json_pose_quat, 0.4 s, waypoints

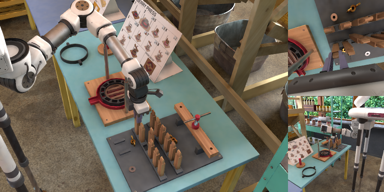R 635 -148 111, 1 0 -100, -2 -100 0, 18. Base. Camera 276 -909 1135, 31 61 -73, 91 -42 3
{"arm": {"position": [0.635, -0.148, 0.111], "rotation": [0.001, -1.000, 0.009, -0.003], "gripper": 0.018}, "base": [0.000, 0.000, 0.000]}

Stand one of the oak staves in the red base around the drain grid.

{"arm": {"position": [0.628, -0.135, 0.168], "rotation": [0.000, -0.998, 0.068, -0.004], "gripper": 0.000}}
